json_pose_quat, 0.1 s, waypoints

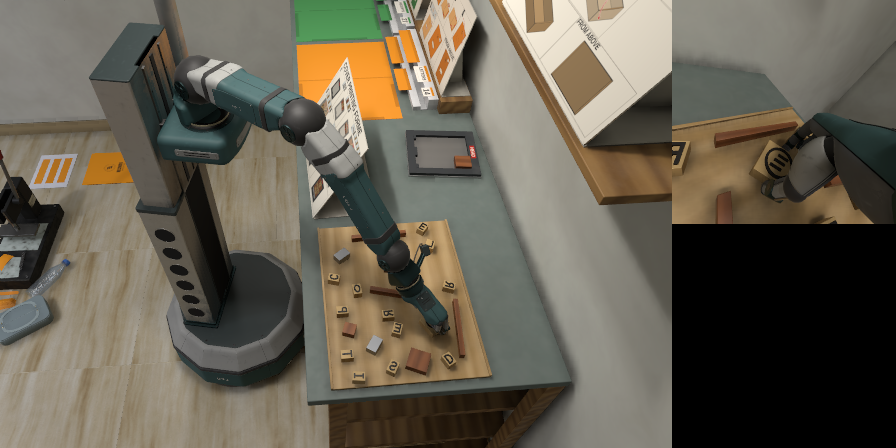R 687 -359 29, 16 15 -98, 67 -74 0, 30, tips 15 15 125, 15 76 126, 6 45 66. Base. Camera 523 -1010 1172, -8 63 -77, 99 13 0
{"arm": {"position": [0.687, -0.359, 0.029], "rotation": [0.039, -0.928, -0.356, -0.103], "gripper": 0.030, "thumb": [0.015, 0.015, 0.125], "index": [0.015, 0.076, 0.126], "middle": [0.006, 0.045, 0.066]}, "base": [0.000, 0.000, 0.000]}

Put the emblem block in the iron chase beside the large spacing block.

{"arm": {"position": [0.688, -0.359, 0.058], "rotation": [0.028, -0.912, -0.404, -0.064], "gripper": 0.016, "thumb": [0.016, 0.020, 0.124], "index": [0.016, 0.071, 0.125], "middle": [0.006, 0.044, 0.067]}, "base": [0.000, 0.000, -0.001]}
